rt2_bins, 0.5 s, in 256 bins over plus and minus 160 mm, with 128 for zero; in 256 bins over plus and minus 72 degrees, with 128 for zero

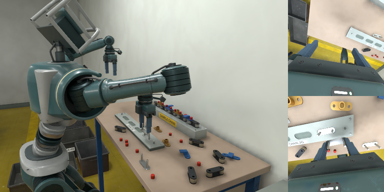R 343 -163 935, -1 0 -100, -9 -100 0, 57. L 421 365 1130, 0 0 -100, 0 -100 0, 110. Base. Camera -164 -906 1316, 54 80 -25, 83 -56 0

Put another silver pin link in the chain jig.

0 157 210 120 128 129 124 147 128 128 128 128 128 128 0 128 128 128
